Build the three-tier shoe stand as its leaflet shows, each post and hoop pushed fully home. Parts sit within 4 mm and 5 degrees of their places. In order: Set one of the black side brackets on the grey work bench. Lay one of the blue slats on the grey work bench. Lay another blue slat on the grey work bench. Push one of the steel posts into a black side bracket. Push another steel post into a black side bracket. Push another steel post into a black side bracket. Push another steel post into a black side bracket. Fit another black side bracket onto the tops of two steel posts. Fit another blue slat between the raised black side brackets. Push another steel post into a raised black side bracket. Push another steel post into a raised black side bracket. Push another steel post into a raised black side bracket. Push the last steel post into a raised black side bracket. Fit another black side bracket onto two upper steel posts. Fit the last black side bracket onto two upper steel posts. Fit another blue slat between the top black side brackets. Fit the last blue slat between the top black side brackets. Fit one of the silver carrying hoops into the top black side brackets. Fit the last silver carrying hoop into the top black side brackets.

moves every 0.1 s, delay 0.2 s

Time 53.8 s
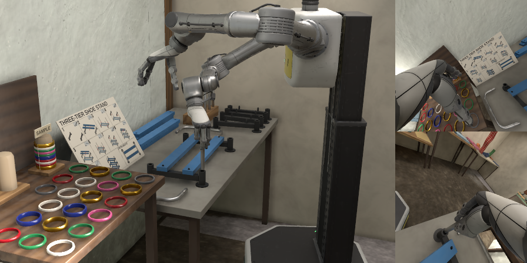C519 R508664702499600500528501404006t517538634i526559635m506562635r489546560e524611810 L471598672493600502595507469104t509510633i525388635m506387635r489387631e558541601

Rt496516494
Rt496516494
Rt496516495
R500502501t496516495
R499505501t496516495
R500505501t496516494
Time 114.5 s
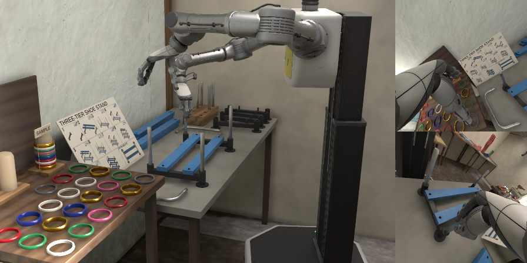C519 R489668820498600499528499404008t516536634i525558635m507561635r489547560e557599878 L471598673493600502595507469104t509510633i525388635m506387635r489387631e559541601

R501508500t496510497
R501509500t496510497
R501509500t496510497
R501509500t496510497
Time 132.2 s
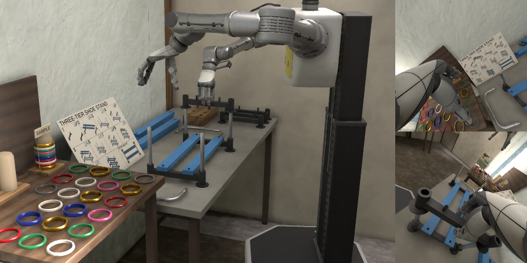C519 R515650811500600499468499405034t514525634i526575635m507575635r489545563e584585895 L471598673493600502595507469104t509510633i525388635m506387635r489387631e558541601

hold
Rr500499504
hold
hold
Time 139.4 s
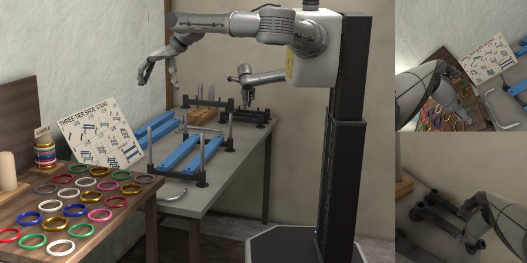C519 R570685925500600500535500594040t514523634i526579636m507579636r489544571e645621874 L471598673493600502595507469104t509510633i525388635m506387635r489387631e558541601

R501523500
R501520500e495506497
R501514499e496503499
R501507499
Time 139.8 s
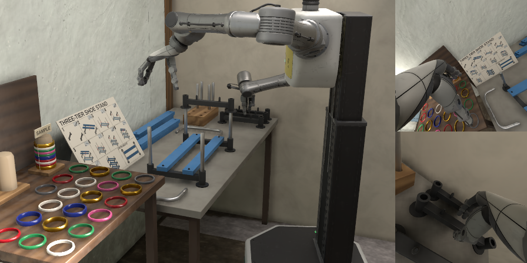C519 R570695925500600500535500594040t514523634i526579636m507579636r489544571e642625871 L471598673493600502595507469104t509510633i525388635m506387635r489387631e558541601

hold
hold
Rt500502500i500498500m500497500
Rt501505500i500495500m500494500
Ri500495500
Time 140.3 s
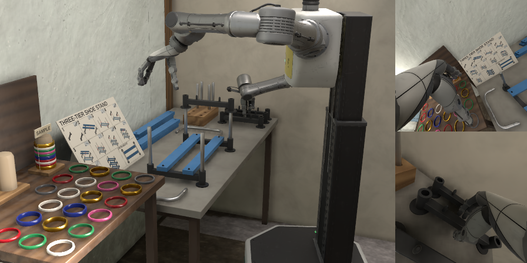C519 R570697925500600501535500594039t514523634i526578636m507578636r489544571e642626871 L471598673493600502595507469104t509510633i525388635m506387635r489387631e558541601

Rt501504500i500494500m500494500
Rt501504500i500494500m500494500
Ri500494500m500494500
Rt501504501i500494500m500494500
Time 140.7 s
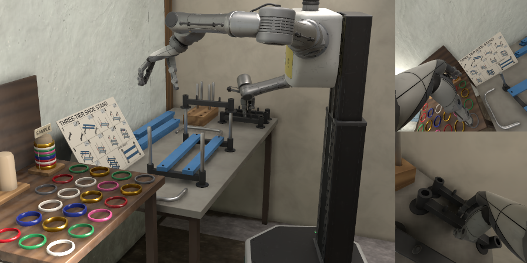C519 R570697925500600501535500594026t515529634i526571636m507570636r489544571e642626871 L471598673493600502595507469104t509510633i525388635m506387635r489387631e558541601

Rt501504501i500494500m500494500
Rt500499500i500496500m500499499
Rt501509497i499496498m500495497r500500499
Rt502519494i498493497m499492496r500500497
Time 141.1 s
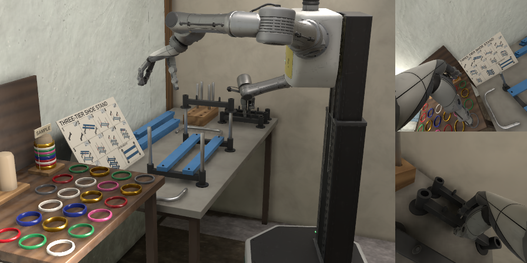C519 R570697925500600501535500594020t515530635i526565636m507566636r489544571e642626871 L471598673493600502595507469104t509510633i525388635m506387635r489387631e558541601

Rt503526491i498490496m499489495
Rt502524491i498489496r500500497
R501493500t502524492i498488496m499488495r500500497
R501487500t502523492r500500497
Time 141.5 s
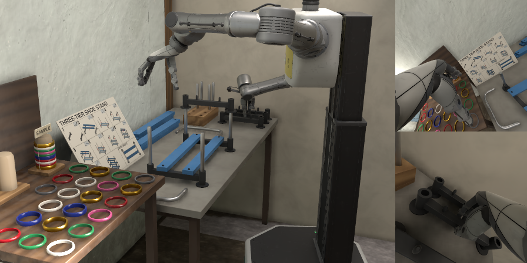C519 R570697925500600500535500594017t516533634i526565635m507565635r489544568e642626871 L471598673493600502595507469104t509510633i525388635m506387635r489387631e558541601

R501484500t502523492r500500497
R501485499t502524492r500501497
R500490499t502524492r500501497
Rt502524492r500501497
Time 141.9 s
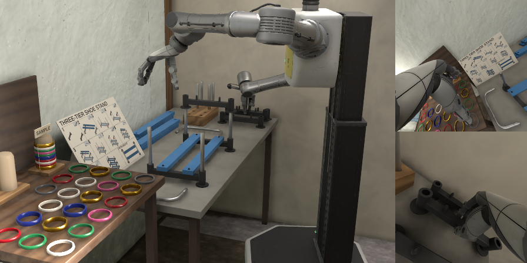C519 R570691925500600501535500594017t516532634i525565635m506565635r489544564e644624872 L471598673493600502595507469104t509510633i525388635m506387635r489387631e558541601

Rt502524492
Rt502524492r500501498
R500497500t501524492
R500486500500499500500t501524492r500501499
R499473499500498500500t501524492m500489495
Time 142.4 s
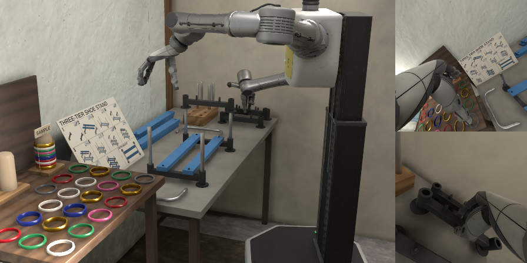C519 R570691925500600500535500594017t516532634i525565635m506565635r489546561e644624872 L471598673493600502595507469104t509510633i525388635m506387635r489387631e558541601

R495461496500495500500t501524492e506482512
R490453493500492500500t501524492e505478515
R483451490500489500500t501524492e499480515
R477454486499488500500t501524492e493483515
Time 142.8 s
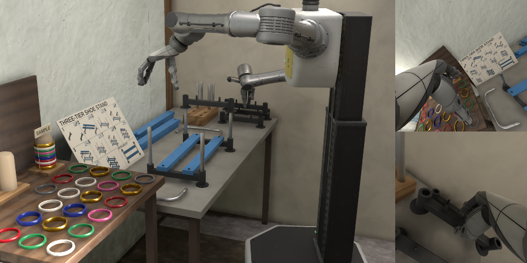C519 R568679924500600501530499595017t516532634i525565635m506565635r489546560e646617877 L471598673493600502595507469104t509510633i525388635m506387635r489387631e558541601

R469459482499488500500t501524492e485486516
R464464480499487500500t501524492
R460471478500486499500t501524492
R458477476500485500500t500524492
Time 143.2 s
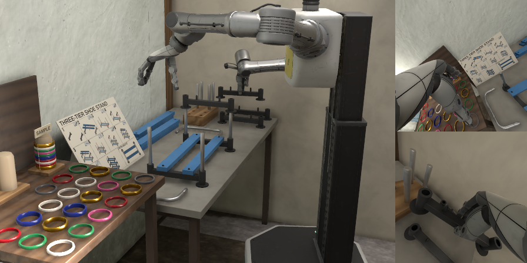C519 R557660918500600501513499599017t516532634i525565635m506565635r489546560e641611883 L471598673493600502595507469104t509510633i525388635m506387635r489387631e558542601

R456482475499484500500t500524492e468495512
R455485474499484500500t500524492e465495511
R454489474499483501500t500524492e464497508
R453492474499483501500t500524492e464500505
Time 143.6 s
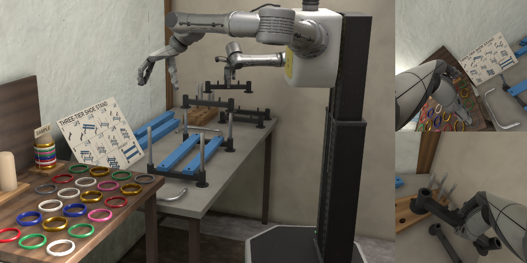C519 R538652907501600500491500600017t516532634i525565635m506565635r489546560e627609888 L471598673493600502595507469104t509510633i525388635m506387635r489387631e558541601

R453495474499482501500t500524492e463501503
R453497473499481501500t500524492e464502501
R453499473499481501500t500524492e464503499
R454501473500481501500t500524492m500489496e465504497
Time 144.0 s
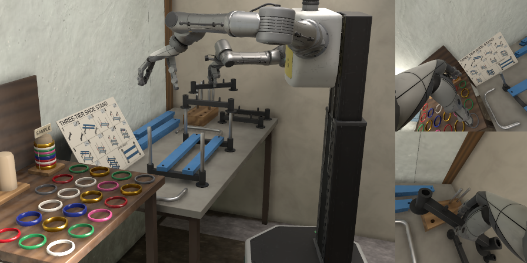C519 R518649896501600500466500594017t516532634i525565635m506565635r489546560e612609889 L471598673493600502595507469104t509510633i525388635m506387635r489387631e558541601

R456501472500481501500t500524492e466504496
R458500470499481501500t500524492e467504495
R460499469499481502500t499523492e469504494
R462499468499481502500t499523492
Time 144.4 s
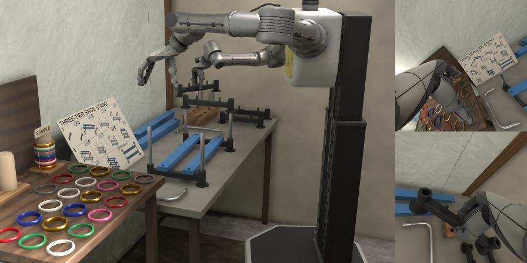C519 R496650883501600500438501579017t516533634i526565635m507565636r489546560e597610888 L471598673493600502595507469104t509510633i525388635m506387635r489387631e558541601

R464498465499481501500t499523492
R466498463499481501500t499523492
R469497461499481501500t499523492
R472496460500480501500t499523492
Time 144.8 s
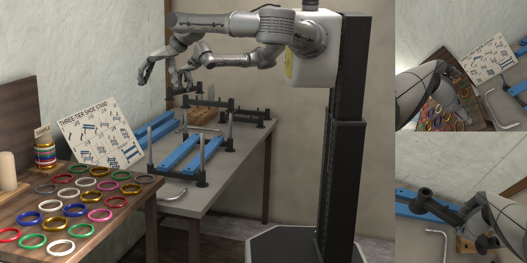C519 R480650868501600500419501559017t516533634i526565635m507565636r489546560e584612884 L471598673493600502595507469104t509510633i525388635m506387635r489387631e559541601

R475496459499480501500t499523492
R477496457499481501500t499523492
R480494455499481501500t499523492e475499489
R484494457499482501500t499523492e478497490
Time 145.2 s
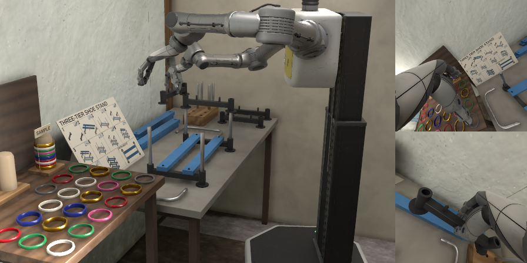C519 R470648853501600500407501536017t516533634i526565635m507565636r489546560e573612880 L471598673493600502595507469104t509510633i525388635m506387635r489387631e559541601

R491495473499489501500t499523492m499488495
Rt499523492
Rt499523492
Rt499523492
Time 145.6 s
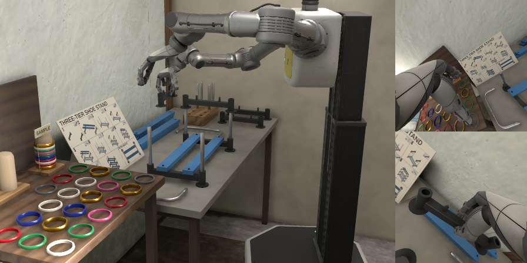C519 R464647839500600500401500517017t516532634i526565635m507565636r489546560e567611877 L471598672494600502595507469104t509510633i525388635m506387635r489387631e559541601

Rt499523492
Rt499523492
Rt499523492
R501499501t499523492
Rt499523492
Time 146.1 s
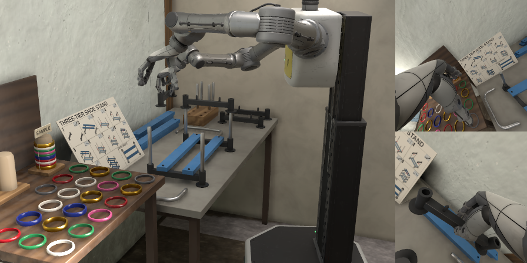C519 R464647839500600499401500517017t516532634i526565635m507565636r489546560e567611877 L471598673493600502595507469104t509510633i525388635m506387635r489387631e559541601

Rt499523492
R501499500t499523492
Rt499523492
R499498489500496500500t499523492
R494495471500488500500t499523492
R492492457500483501500t499523492
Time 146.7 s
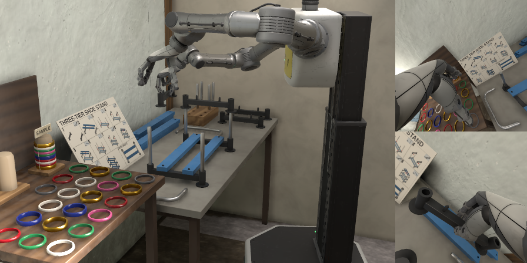C519 R464647839500600499401500517017t516532634i526565635m507565636r489546560e567611877 L471598673493600502595507469104t509510633i525388635m506387635r489387631e559541601

R493491451500481501500t499523492
R497491450500481500500t499523492
R500490451499481500500t499523492
R502489451499481500500t499523492
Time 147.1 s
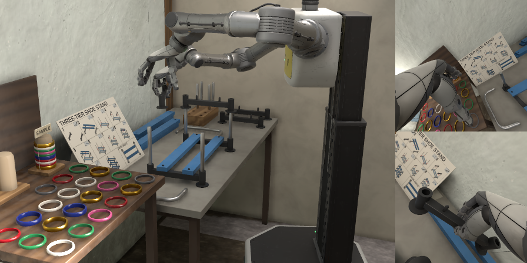C519 R461645821500600500400500492017t516532634i526565635m507565636r489546560e558611871 L471598672493600502595507469104t509510633i525388635m506387635r489387631e559541601

R504489450499481501500t499523492
R506489449499481501500t499523492
R509489449499481500500t499523492
R511488449500481500500t498523492
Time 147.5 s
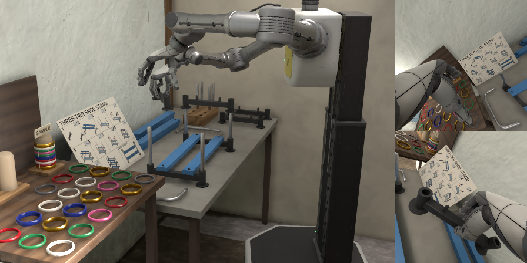C519 R462641799499600499407499464017t516532634i526565635m507565636r489546560e550610865 L471598673493600502595507469104t509510633i525388635m506387635r489387631e559541601

R512488448500482500500t498523492
R512489448499482500500t498523492
R513489449499482500500t498523492e477493478
R513489449499483500500t498523492
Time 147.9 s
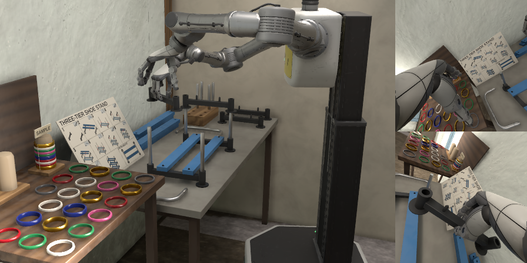C519 R467636774500600499422499437017t516532634i526565635m507565636r489546560e541608856 L471598672493600502595507469104t509510633i525388635m506387635r489387631e559541601

R513490449499484500500t498523492
R513492449499485500500t498523492
R513492448499485501500t498523492
R513494448499486501500t498523492i499489496
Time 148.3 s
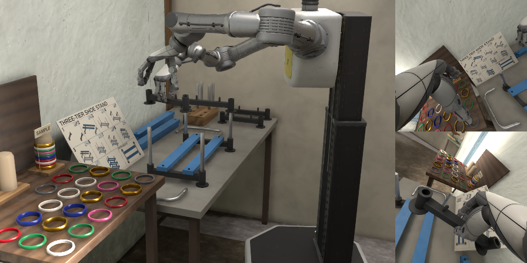C519 R472633754500600499437499422017t516532634i526565635m507565636r489546560e531606845 L471598672493600502595507469104t509510633i525388635m506387635r489387631e559541601

R513495449499487500500t498523492
R513498450500487500500t498523492m499488494
R513501451500488500500t498523492
R511505456499490501500t498523492
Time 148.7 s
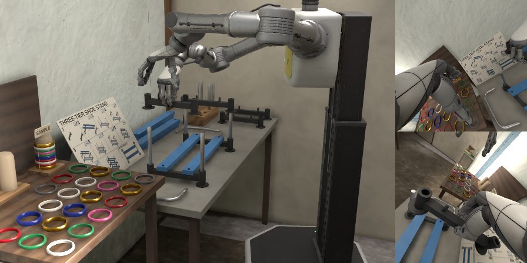C519 R477631731500600499455499411017t516532634i527565635m508565636r489546560e523604829 L471598672493600502595507469104t509510633i525388635m506387635r489387631e559541601

R510510463499492501500t498523492
R507514475499495500500t498523492
R505515486499496500500t498523492
R503511495t498523492
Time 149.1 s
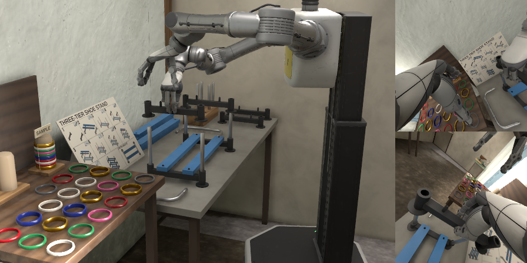C519 R481635713500600499468499405017t516532634i527565635m508565636r489546560e521605816 L471598672493600502595507469104t509510633i525388635m506387635r489387631e559541601

R501506500t498523492
Rt498523492
Rt499523492
Rt499523492
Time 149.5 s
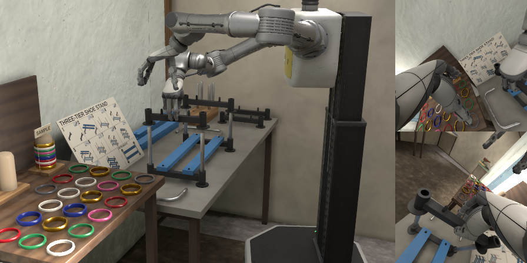C519 R482639711500600498471498404017t516532634i527565635m508565636r489546560e522607815 L471598672493600502595507469104t509510633i525388635m506387635r489387631e559541601

Rt499523492
Rt499523492
Rt499523492
Rt499523492
Rt499523492
R502498501t499523492
Rt499523492
Rt499523492
Rt499523492
R501500502t499524492
R501505502500501502500t499524492
R501509501500503503500t499523492
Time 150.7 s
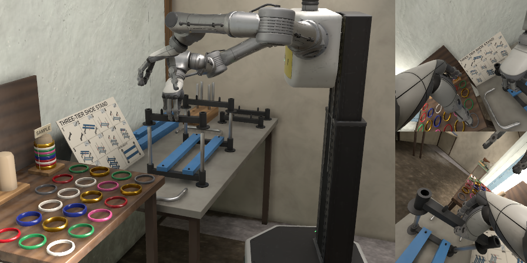C519 R482639711500600498470498404017t516532634i527565635m508565636r489546560e522607815 L471598672493600502595507469104t509510633i525388635m506387635r489387631e559541601

R502506501t499524492
R501502501t499524492
R501500501t499524492
Rt499524492
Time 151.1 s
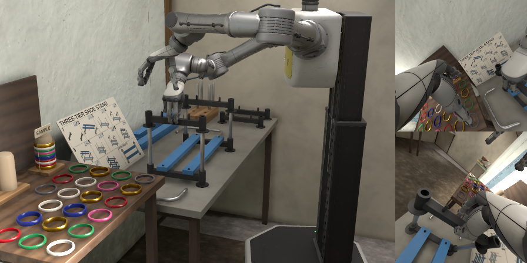C519 R482642711497600498468497405017t516532634i527565635m508565636r489546560e523609816 L471598672493600502595507469104t509510633i525388635m506387635r489387631e559541601

Rt499524492
Rt499524492
Rt499524492
R501498501499501500500t499524492
Rt499524492
Rt500524492
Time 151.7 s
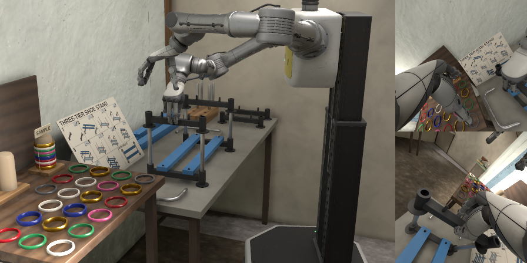C519 R482642711497600498467497405017t516532634i527565635m508565636r489546560e523610816 L471598672493600502595507469104t509510633i525388635m506387635r489387631e559541601

R501499500t500524492
Rt500524492
Rt500524492
Rt500524492
R502500501500501501500t500524492
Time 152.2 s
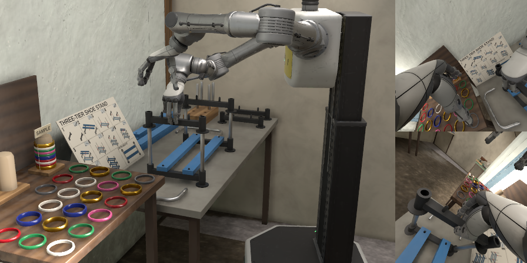C519 R482642711497600498467497406017t516532634i527565635m508565636r489546560e524610815 L471598672493600502595507469104t509510633i525388635m506387635r489387631e559541601

R502501501501501501500t500524492
R501502501t500524492
R501502500t500524492
R502502500t500524492
R502501501t500524492
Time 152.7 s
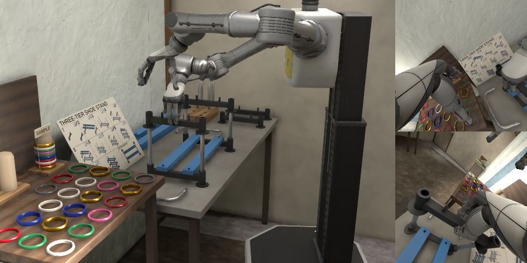C519 R482643711496600499466497406017t516532634i527565635m508565636r489546560e524610815 L471598672493600502595507469104t509510633i525388635m506387635r489387631e559541601

R501500501t500524492
Rt500524492
R501499501t500524492
Rt500524492
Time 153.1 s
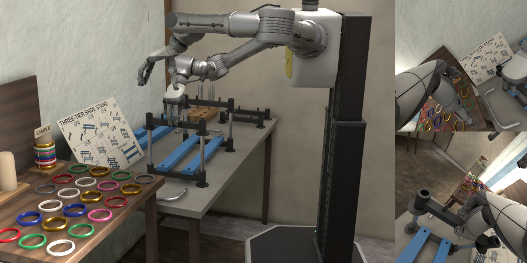C519 R482644711496600499466497406017t516532634i527565635m508565636r489546560e524611815 L471598672493600502595507469104t509510633i525388635m506387635r489387631e559541601

Rt500524492
R501503501t500524492
R501507501t500524492
R501508501t500524492
R501508501499500499500t500524492
R501508501t500524492
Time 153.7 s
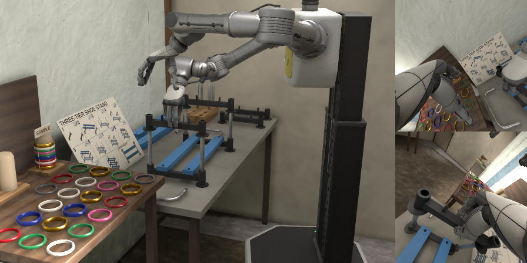C519 R482647711497600499466498406017t516532634i527565635m508565636r489546560e525612815 L471598672493600502595507469104t509510633i525388635m506387635r489387631e559541601

R501508501t500524492
Rt500524492
R502501501t501524492
R501501501t501524492
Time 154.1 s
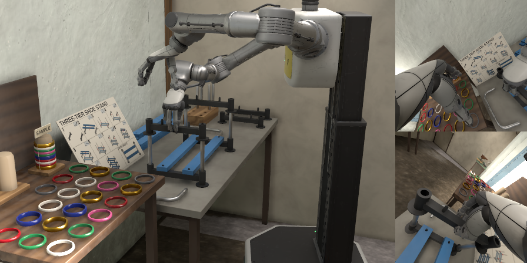C519 R482650711498600498466497406017t516532634i527565635m508565635r489546560e526613815 L471598672493600502595507469104t509510633i525388635m506387635r489387631e559541601

Rt501524492
Rt500518494i498492497m499491496
Rt500506498i499497499m499497499
Rt500499500i500501500m500501500
hold
Ri500501500
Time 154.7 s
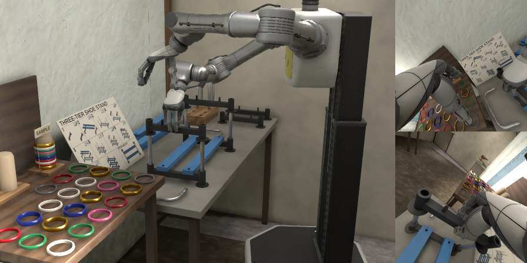C519 R482650711497600498466497406019t515531634i526565635m507566636r489546560e526614815 L471598672493600502595507469104t509510633i525388635m506387635r489387631e558541601

Rt500499500i500501500m500501500
Rt500498500i500503500m500503500
Rt499494500i500508500m500509500r500499503
Rt499493500i500510500m500510500r500498506
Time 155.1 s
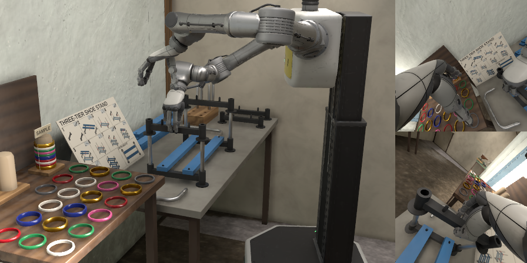C519 R482650711498600498466497406022t515530634i527567635m508567636r489546560e526614815 L471598672493600502595507469104t509510633i525388635m506387635r489387631e559541601

Rt499496500i499507500m499507500r500497507
Rt500499500r500499506
Rr500500505
Rr500500503
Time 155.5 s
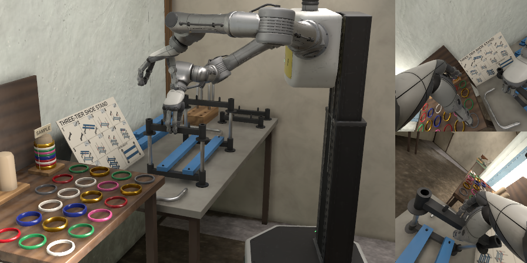C519 R482650711498600498466497406038t514523634i526577635m507577636r489543567e526614815 L471598672493600502595507469104t509510633i525388635m506387635r489387631e559541601

Rr500500502
hold
hold
R501487501
R501474502
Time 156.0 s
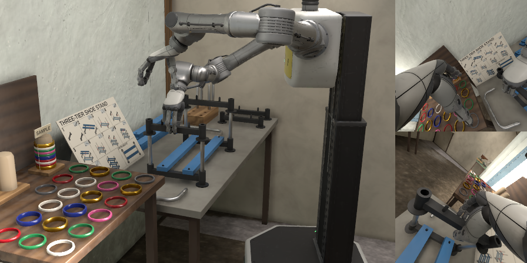C519 R482650711498600498466497406037t514524634i526577635m507577636r489544571e526614815 L471598672493600502595507469104t509510633i525388635m506387635r489387631e559541601

R500467507
R498467516500501500500t500499500i500502500m500502500
R493475532500504500500t499495500i500506500m500505500
R489488546500506499500t499492500i500509500m500508500
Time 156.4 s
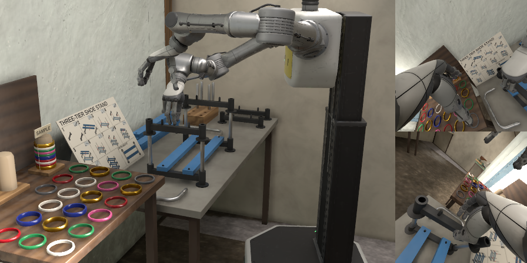C519 R481638714497600498466497406038t514524634i526577635m507578636r489544571e523608818 L471598672493600502595507469104t509510633i525388635m506387635r489387631e559541601

R487497553500508499500t498490500i500510500m500510500
R487502554500510500500i500507500
R487505553501511500500
R487506552501512499500
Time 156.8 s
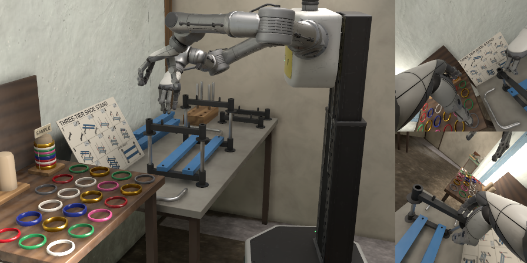C519 R475636734497600498455497411059t513514634i526588635m507588636r489544571e527608834 L471598673493600502595507469104t509510633i525388635m506387635r489387631e559541601

R487508552500513499500
R488508553500513500500
R488509553501514500500
R488509553501514500500
